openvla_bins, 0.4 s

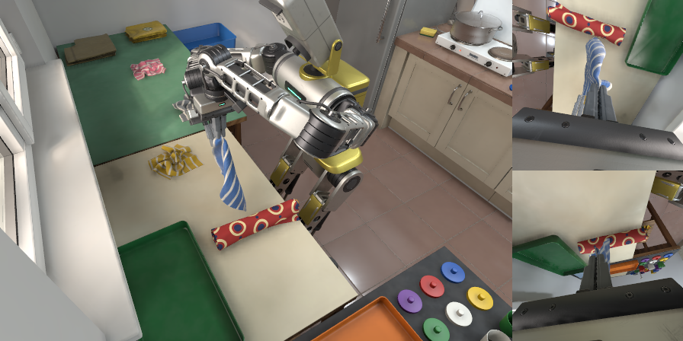R -138 -92 1076, 26 95 18, 90 -31 31, 2. L -99 -103 890, -3 69 72, -86 35 -37, 3. Base. Camera 919, 0 -70 -72

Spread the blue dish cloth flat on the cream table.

132 110 135 149 118 134 0 143 131 139 128 89 85 12 128 128 128
